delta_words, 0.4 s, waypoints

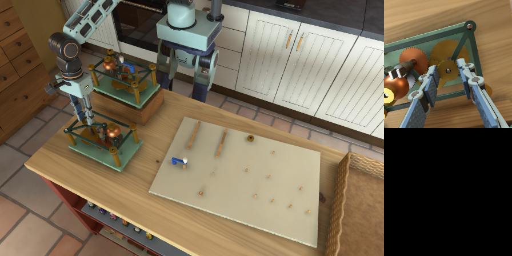R -384 728 645, -5 99 -11, -90 0 44, 34. Base. Camera 1703, 1 77 63, 100 -1 0

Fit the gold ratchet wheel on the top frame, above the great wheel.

R down 21 close 34 B500500500
